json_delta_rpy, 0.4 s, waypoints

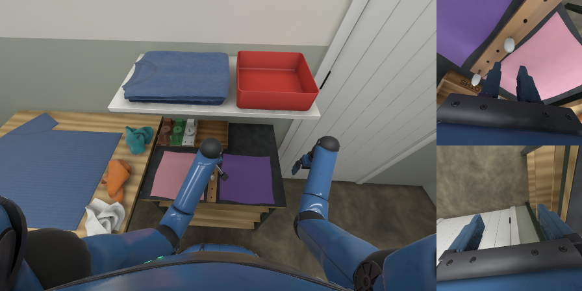R 516 -396 23, 0 0 -100, 0 100 0, 94. L 470 68 95, 17 11 -98, -52 86 0, 30. Head 3 54. Camera 103 3 794, 58 3 -81, 5 -100 0

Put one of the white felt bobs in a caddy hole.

{"right": {"position": {"x": 0.0, "y": -0.1, "z": -0.1}, "rotation": {"roll": 0.0, "pitch": 0.0, "yaw": -0.1}}, "left": {"position": {"x": -22.3, "y": -21.2, "z": -0.7}, "rotation": {"roll": -0.4, "pitch": 0.1, "yaw": -2.9}}, "head": {"pan": 0.1, "tilt": 0.0}}
